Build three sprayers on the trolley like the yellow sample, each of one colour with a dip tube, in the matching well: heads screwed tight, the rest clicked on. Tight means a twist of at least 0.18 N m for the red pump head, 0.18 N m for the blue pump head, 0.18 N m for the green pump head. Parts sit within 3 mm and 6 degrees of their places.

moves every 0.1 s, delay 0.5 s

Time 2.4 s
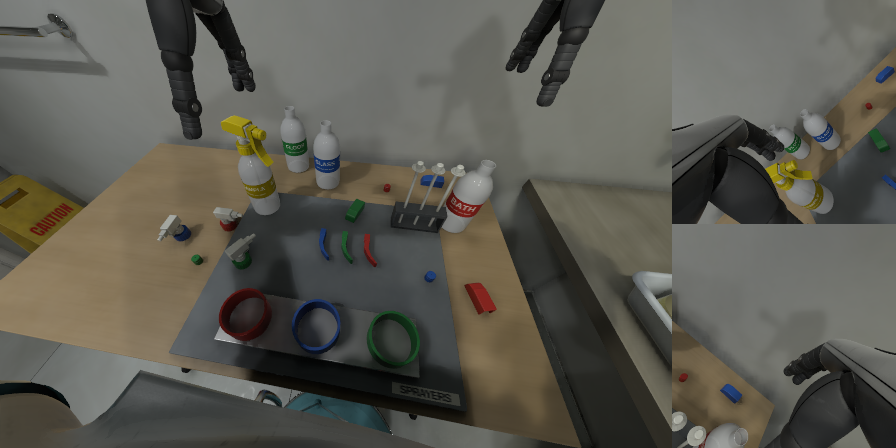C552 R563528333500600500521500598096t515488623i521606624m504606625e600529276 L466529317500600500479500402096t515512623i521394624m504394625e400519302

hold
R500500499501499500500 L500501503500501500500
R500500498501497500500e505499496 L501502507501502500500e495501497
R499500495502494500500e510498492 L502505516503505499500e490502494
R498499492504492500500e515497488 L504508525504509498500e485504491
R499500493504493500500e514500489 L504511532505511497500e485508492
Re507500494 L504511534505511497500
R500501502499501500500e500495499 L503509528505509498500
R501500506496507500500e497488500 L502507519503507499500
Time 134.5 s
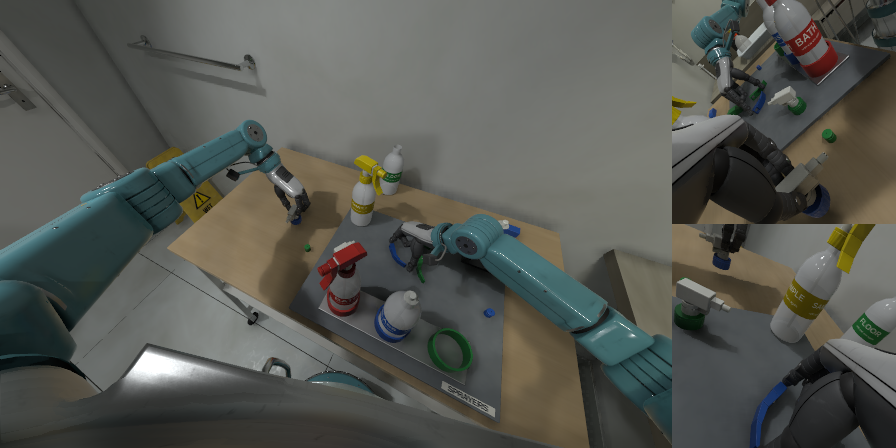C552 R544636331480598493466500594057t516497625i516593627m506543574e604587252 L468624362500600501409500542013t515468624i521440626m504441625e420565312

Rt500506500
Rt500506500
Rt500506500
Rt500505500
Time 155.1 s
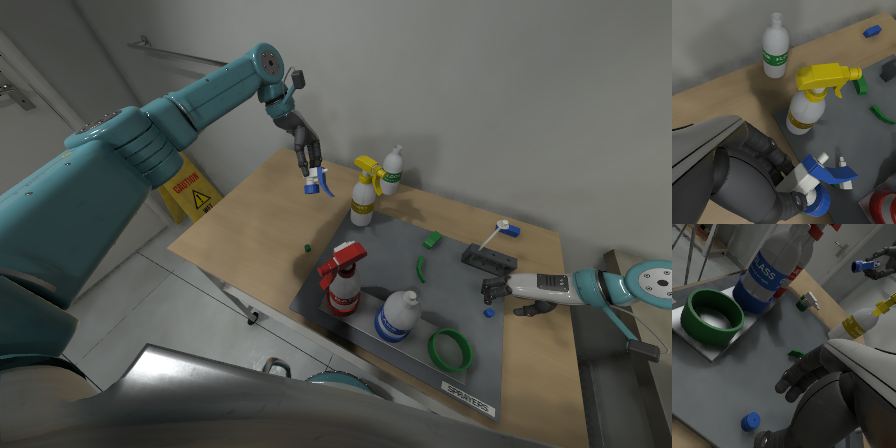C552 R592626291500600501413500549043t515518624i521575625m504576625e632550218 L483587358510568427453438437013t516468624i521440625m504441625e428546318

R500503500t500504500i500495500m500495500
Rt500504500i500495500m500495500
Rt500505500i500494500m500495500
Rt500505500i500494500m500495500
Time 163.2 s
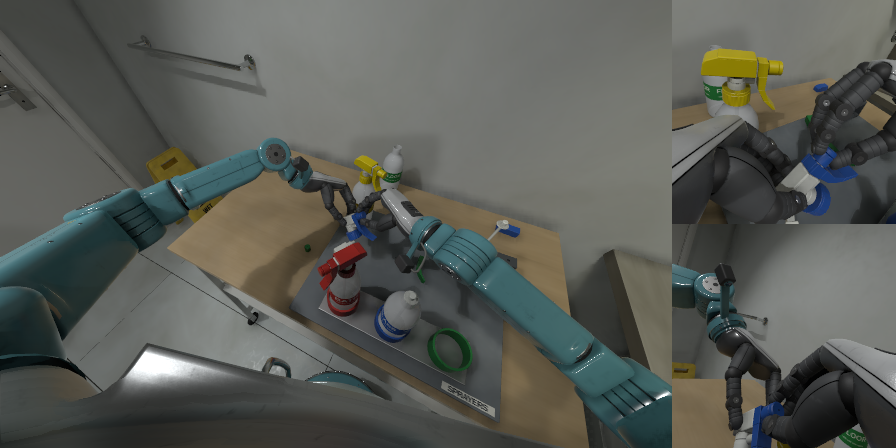C552 R515598333442572538490447584009t515532624i521558626m504554625e597596247 L506607338541566437430478432012t516468624i521440625m504441625e413571306

R524491483495499499500t500486500i500514499m500519500e529480491 L505467494509513499500t501483494i500511496
R531500477491499499500t500483500i500516499m500519500e536474484 L505461492510515499500
R536510473487498498500t500482500i500518499m500519500 L505459492511516498500
R538516472485498498500t500482500i500518500m500518500 L505458491511517498500i499510496
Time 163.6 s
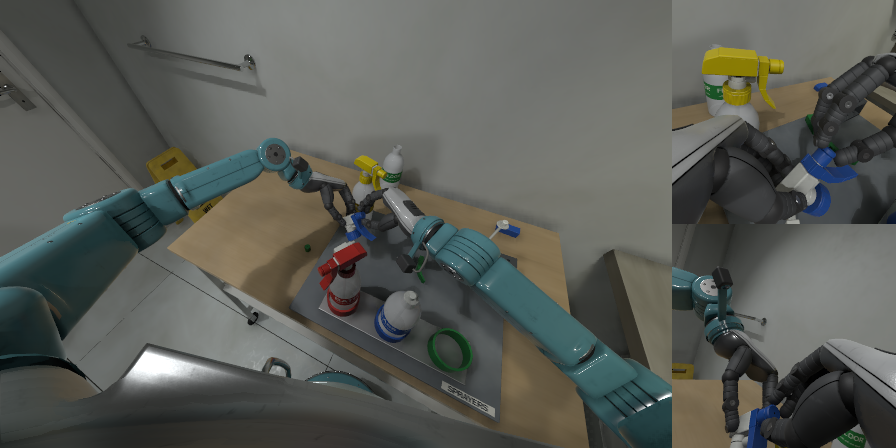C552 R516596333442572538490447584014t515529624i521560626m504556625e598595246 L505607338541566437430478432013t516468624i521440625m504441625e413571306

R536518472485498499500t500482500i500517500m500518500 L505458491511517498500
R529518473486497503500t500489500 L505458491511517498500
R522516475487496508500t500496500i500506500 L505458491511516498500e512477510
R515514477489496512500 L507463488511516499500e512478509
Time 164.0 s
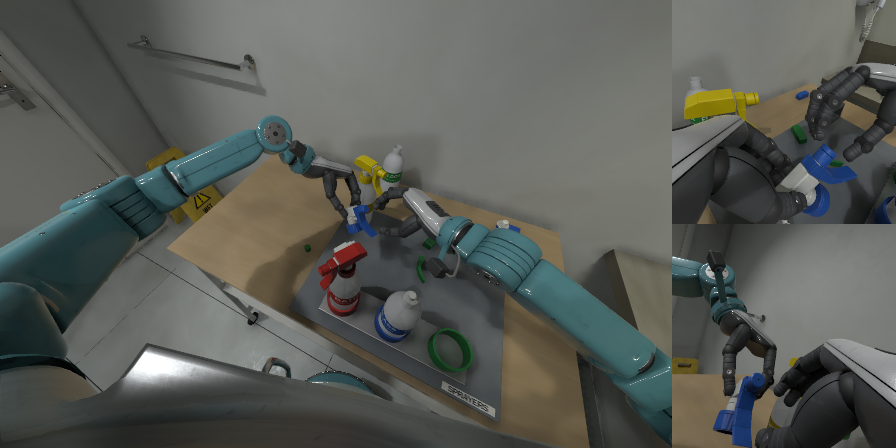C552 R526593326443575533489453588043t515517624i521574625m504574625e610587242 L507595336531573439419487443013t516468624i521440625m504441625e414566309

R510511479490497514500 L508470484511516499500e513482507
R507510481491497515500 L511481478510516498500e512490505
R506509483491498514500 L513489475509514498500
R506511484491498514500 L515496470509514499500
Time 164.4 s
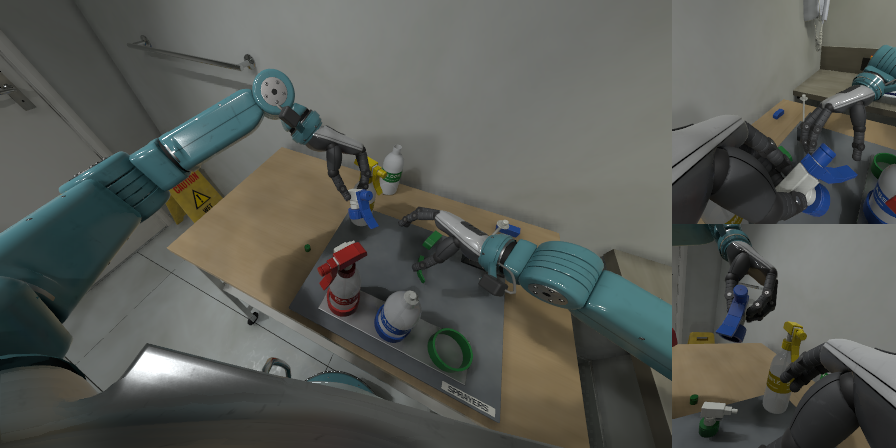C552 R540600313442580515486472595085t515496624i521595625m504595626e623574231 L508578333520582446407497462013t516468624i521440625m504441625e418559313

R506512481491497515500 L517498466510515499500
R506511479491497516500 L518499462510516498500
R506510479491497517500 L519499461510517498500
R503510481491497516500 L519500461511517498500
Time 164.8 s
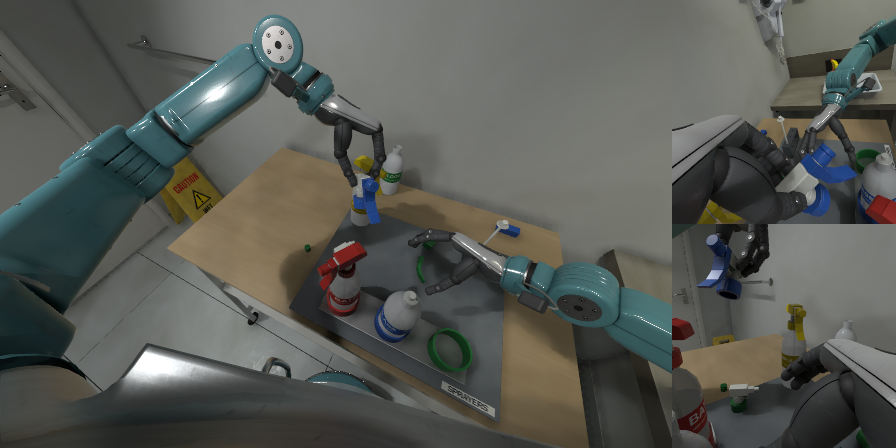C552 R544605303427568501485483597086t515496624i521597625m504597626e628564224 L511565327511589456401504484013t516468624i521440625m504441625e423551316

R498511483493498513500 L519500461511516498500t500483495
R490511486495498509500 L518502462511516498500
R480511489497499505500 L516507464511516498500
R473510492498499502500 L514513468510516498500e520499500
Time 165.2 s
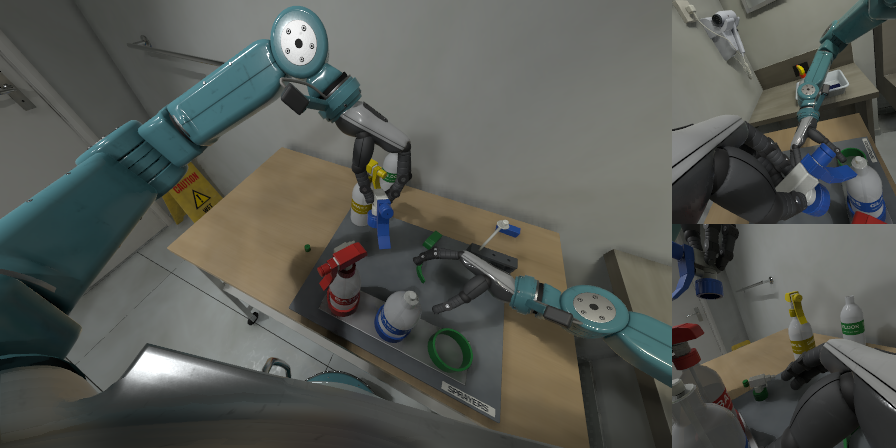C552 R546609295415551491485492599086t515496624i521597625m504597626e627566218 L518564313504594467400507507013t516468624i521440625m504441625e429551317

R471509494 L512521473510516498500
R476508495500500500500 L509523479509514498500
R483506496 L506519486506510499500
R490503498 L503511492504506499500
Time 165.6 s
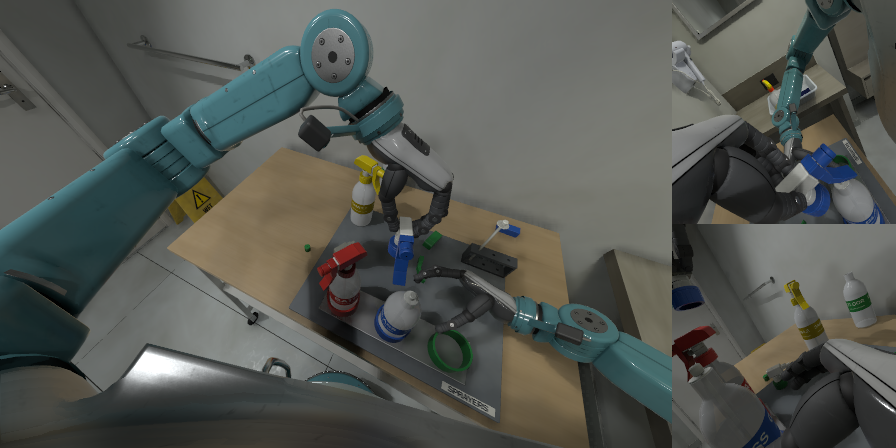C552 R545612288407533484483499598086t515496624i521597625m504597626e624573212 L525565298501598483405506531013t515468624i521440625m504441625e438549318

R496501500 L501505497
hold
hold
L496507503495500495500
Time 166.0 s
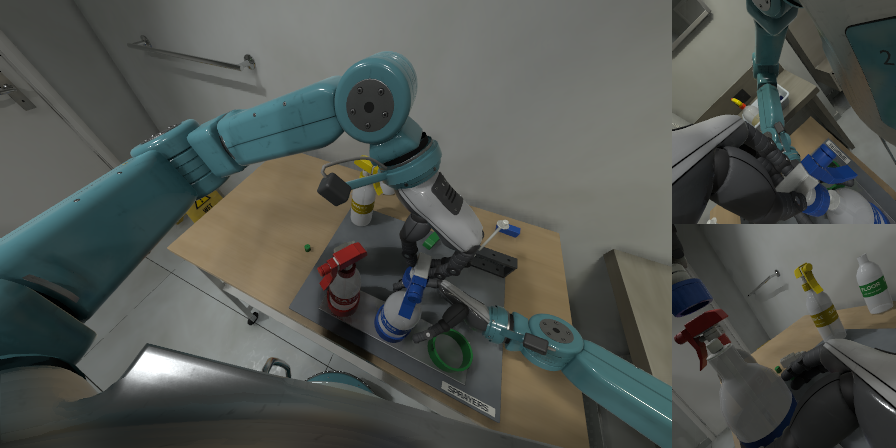C552 R534616285406531483482500598086t515496624i521597625m504597626e621579213 L530572286501600497415502552013t515468624i521440625m504441625e446551318

L492514506491500490500
R499500500 L489515508490500486500
L489511507491500485500
L492509504493500489500
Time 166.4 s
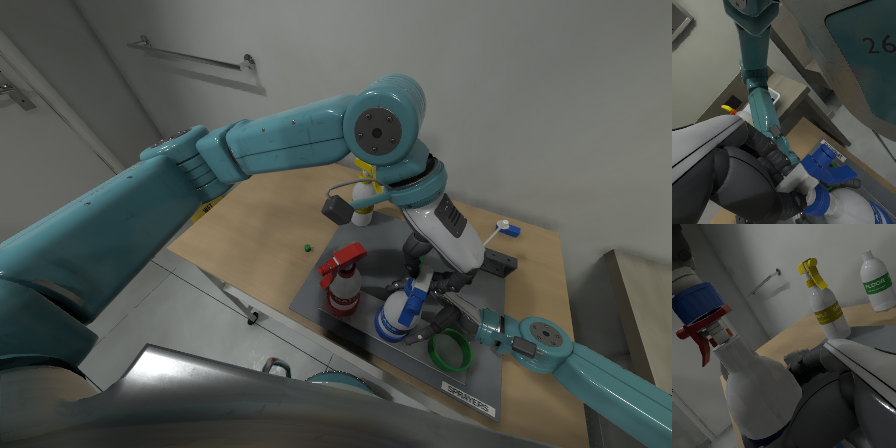C552 R532617285406531483482500598086t515496624i521597625m504597626e620580214 L531575285502600501418501557013t515468624i521440625m504441625e447552317

L496508502496500493500
L500505500
L503502499
L504500498500500501500
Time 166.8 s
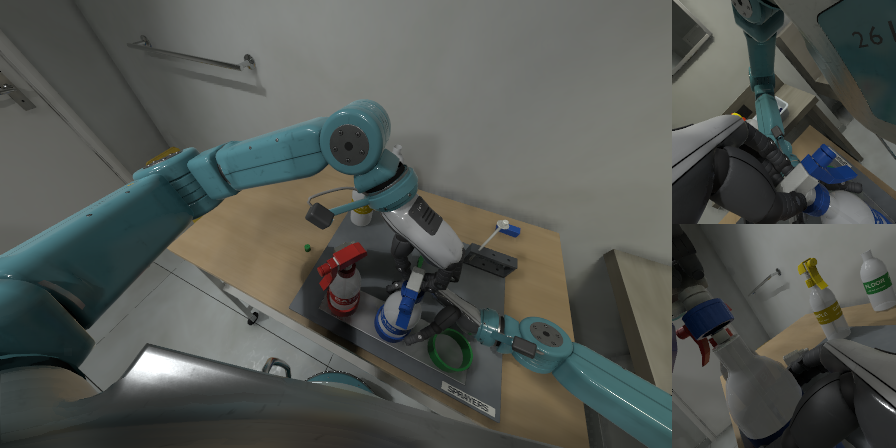C552 R532617285406531483482500598086t515496624i521597625m504597626e620580214 L529580286514599491419517556013t515468625i521440625m504441625e438561315

L505500497501500502500
L507500496504500507500
L509500495507500513500
L511500495509499516500
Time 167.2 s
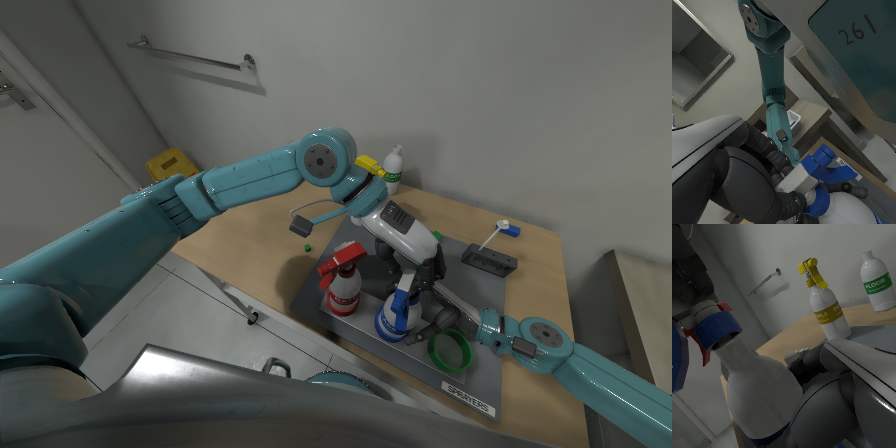C552 R532617285406531483482500598086t515496624i521597625m504597626e620580214 L527583287525595484421530554013t515468625i521440625m504441625e431569312

L510502495509499516500
L505503496507500512500
L501503498504500506500
L499503500501500502500
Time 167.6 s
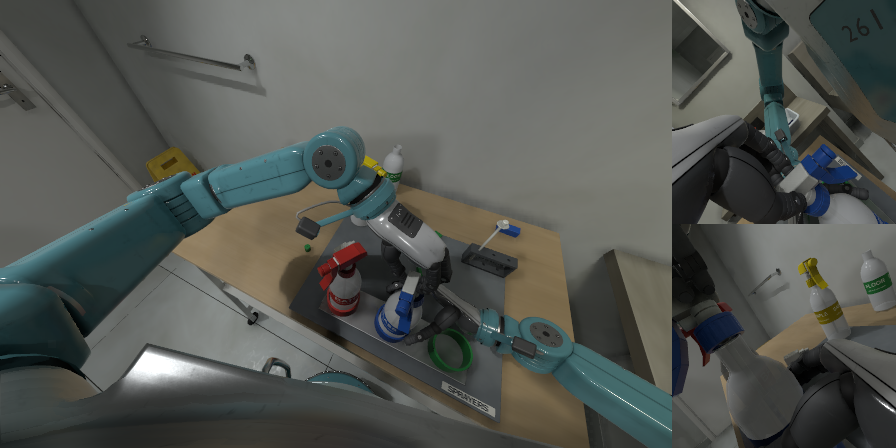C552 R532617285406531483482500598086t515496624i521597625m504597626e620580214 L529583286521597486420525555013t515468625i521440625m504441625e435567313

L499504501
hold
hold
hold
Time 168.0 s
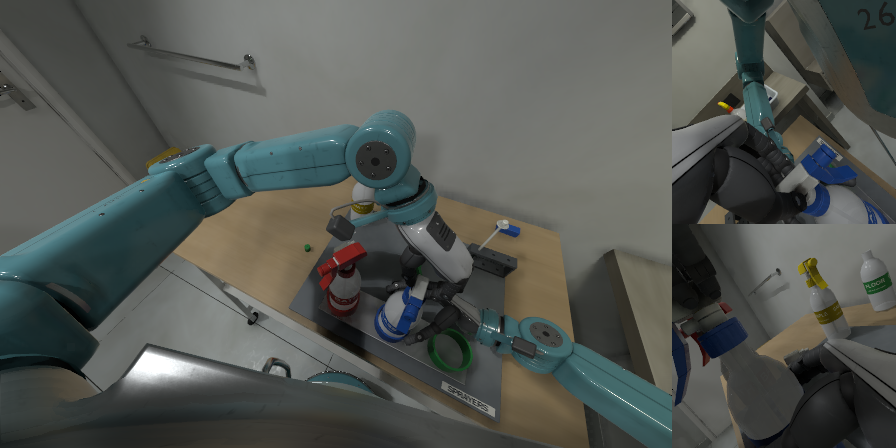C552 R532617285406531483482500598086t515496624i521597625m504597626e620580214 L532584284500600498417501556013t515468625i521440625m504441625e447557316

Rt500505500i500495500m500496500 Lt500491498i500505499m500503499
R501501499 L500501500500501500500t500501500i500501500m500501500
Rm500496500 Li500499500m500499500
Rt500504500i500496500m500495500 L500501501500500500500t500501500i500498500m500498500
R501500500t500504500i500495500m500495500 L501501505499498498500t500501500i500497500m500497500
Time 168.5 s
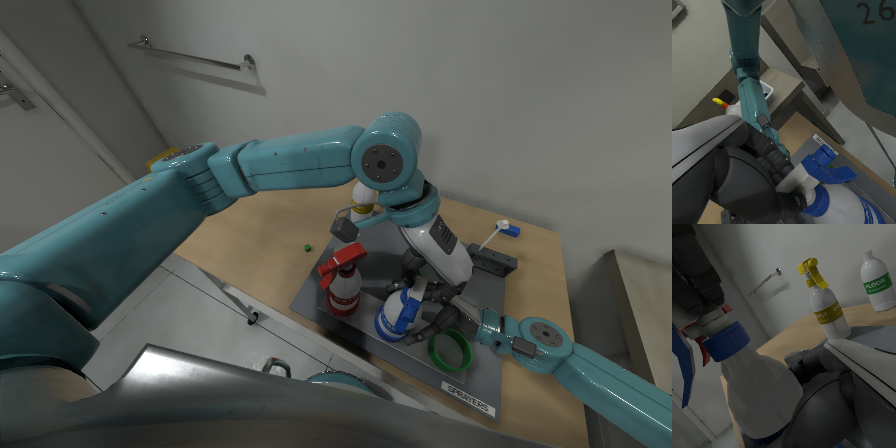C552 R532617285406531483482500598086t515496624i521597625m504597626e620580214 L532585285499600499417499556013t515468625i521440625m504441625e448557316

Rt500504500m500495500 L504500510498497496500t500502500i500497500m500497500
Rt500504500i500495500m500495500 L507500516496496492500t500507500i500493500m500491500
Rt500504500i500495500m500495500 L509499521495495490500t500505500
Rt500504500i500495500m500495500 L508499520495495491500
Rt500504500i500501500m500495500 L506500515497496493500
